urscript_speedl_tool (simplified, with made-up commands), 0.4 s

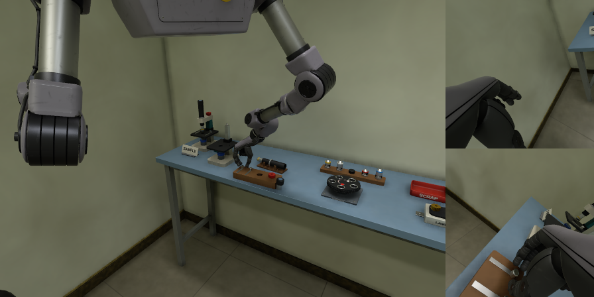R 69 509 1072, 0 100 0, -84 0 55, 22, tips 15 28 124, 22 66 125, 5 65 125, -11 40 67, -27 37 59. L -518 305 789, 1 100 1, 46 1 -89, 96, tips 15 12 123, 26 -105 124, 5 -106 125, -16 -106 122, -40 -102 103. Base. Camera 561, -2 37 93, 100 4 0

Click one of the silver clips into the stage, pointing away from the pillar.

right: speedl(in_tool([0.000, 0.000, 0.016, 0.00, 0.00, 0.00]), a=5)
right: rq_move(237)
right: set_thumb([0.001, 0.036, -0.012])
right: set_index([-0.002, -0.018, -0.006])
right: set_middle([0.000, -0.019, -0.006])
right: set_ring([0.000, 0.002, -0.002])
right: set_little([-0.001, 0.002, -0.003])
left: speedl(in_tool([0.000, 0.000, 0.000, 0.00, 0.00, 0.00]), a=5)
left: rq_move(0)
left: set_thumb([0.000, 0.000, 0.000])
left: set_index([0.000, 0.000, 0.000])
left: set_middle([0.000, 0.000, 0.000])
left: set_ring([0.000, 0.000, 0.000])
left: set_little([0.000, 0.000, 0.000])
set_base([0.000, 0.000, 0.000])
